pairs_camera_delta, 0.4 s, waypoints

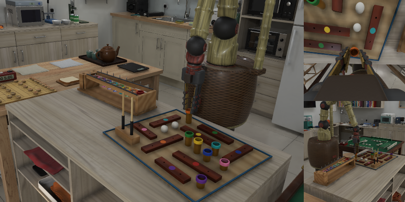R 172 26 1320, -5 92 39, -76 -29 58, 33. Base. Camera 607, 5 -92 -38

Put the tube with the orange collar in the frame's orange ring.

position x=-8 y=-39 z=-10 rotation rx=-0.1 ry=+0.0 rz=+0.0 grip=-33
